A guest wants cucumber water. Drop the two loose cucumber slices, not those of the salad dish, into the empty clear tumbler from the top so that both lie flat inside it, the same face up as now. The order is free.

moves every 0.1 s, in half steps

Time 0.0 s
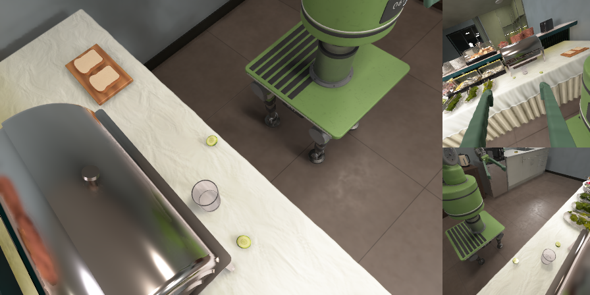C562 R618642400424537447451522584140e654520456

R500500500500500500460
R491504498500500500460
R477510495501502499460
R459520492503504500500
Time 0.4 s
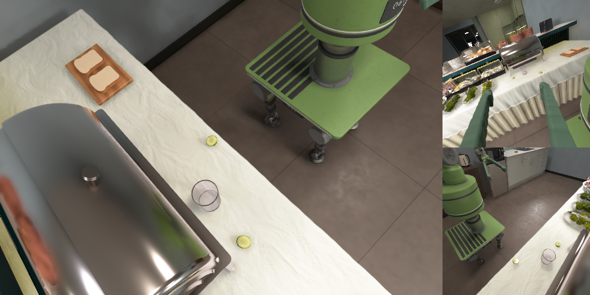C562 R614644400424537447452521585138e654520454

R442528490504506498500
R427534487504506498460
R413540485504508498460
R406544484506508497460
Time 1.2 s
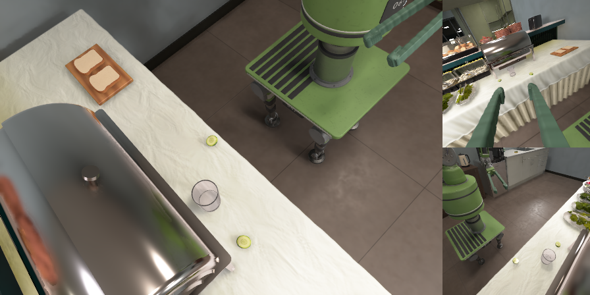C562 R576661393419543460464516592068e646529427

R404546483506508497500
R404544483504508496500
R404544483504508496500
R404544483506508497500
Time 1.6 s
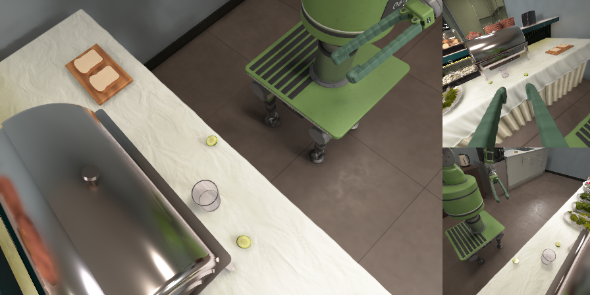C562 R555671390417547468471513595060e631536408

R406544481506506497500
R404544480503506497500
R403544481503508497500
R403544481503508497500
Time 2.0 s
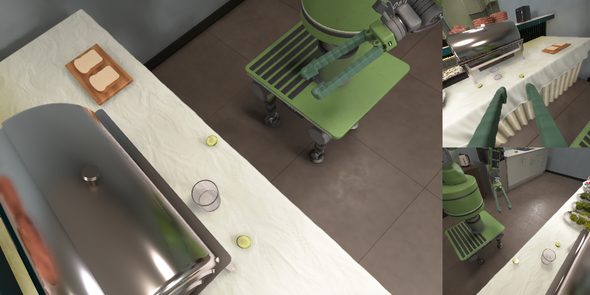C562 R534681387417550475477510597060e608544395

R404544480504506496500
R404542480504506496500
R403542481503506497500
R403544478503506497500
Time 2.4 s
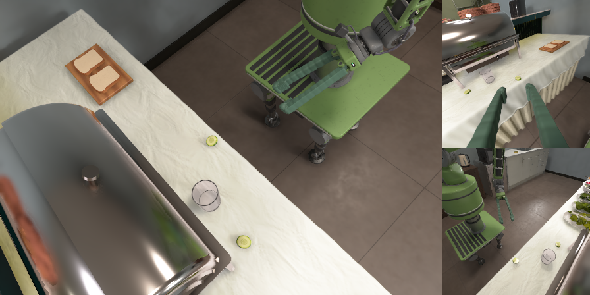C562 R513691383417553482483507598060e583550390

R403544478503508497500
R403542481504508496500
R403542481504506496500
R402542480503506497500
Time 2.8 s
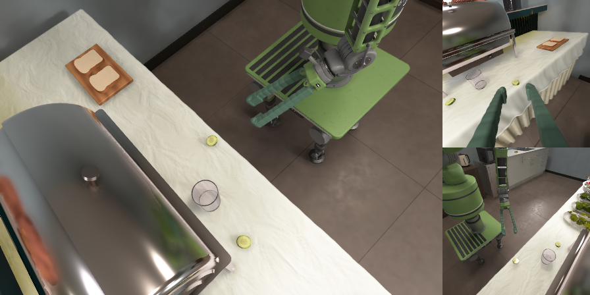C562 R491701380418556489490504599060e563557391

R403544481503506497500
R404544480504506496500
R404542480504506496500
R411540481503506497500
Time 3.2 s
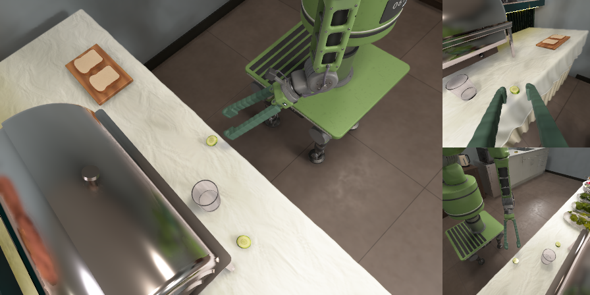C562 R471711376419558496496501600060e547566394

R420536483503506497500
R436528487501504499500
R450520489500502497500
R469512493
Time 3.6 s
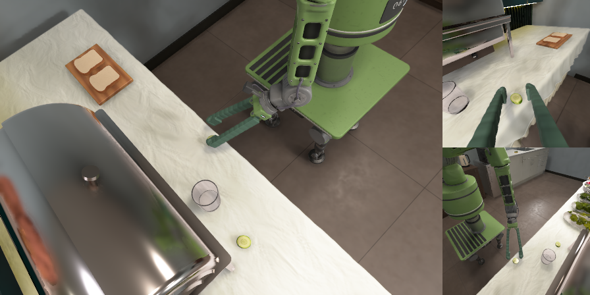C562 R457716374420560500500500600060e538573396

R483508495500500500500
hold
hold
hold
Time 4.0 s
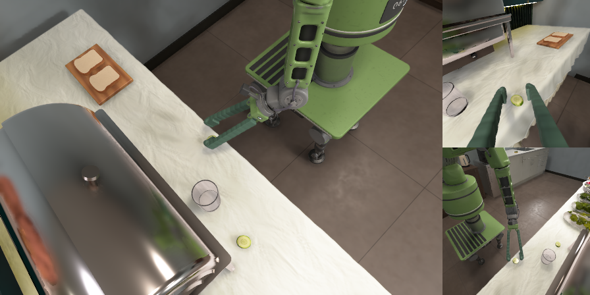C562 R456717374420560500500500600060e537575396

hold
hold
R497514497
R493530496
R493538496500498500500
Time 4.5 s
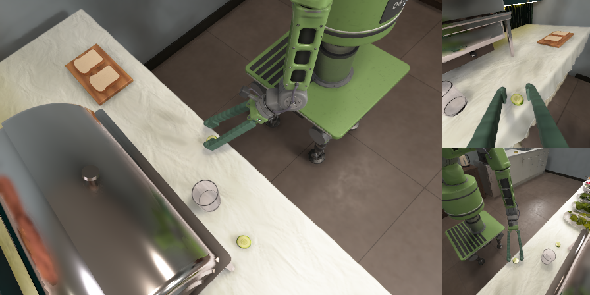C562 R456720373420560500500500600060e536578396

R497532497
R500524500499498499500
R500516497
R500508500
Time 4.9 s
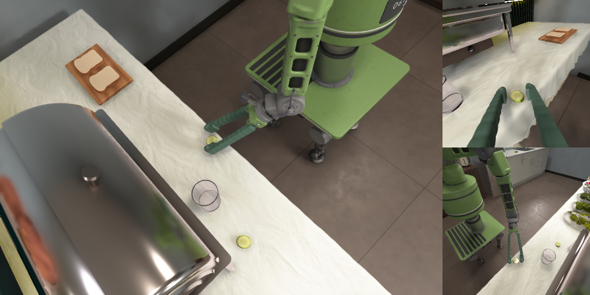C562 R455726373420560498498500600060e535583396

hold
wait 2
R500502500
R500504500
hold
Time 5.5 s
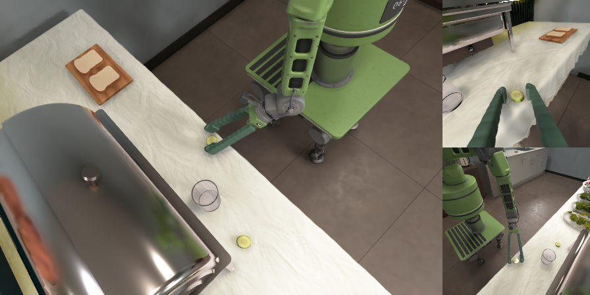C562 R455726373420560498498500600060e535583396

hold
R500500500500500500490
R497498500500500500490
R497496500500500500490
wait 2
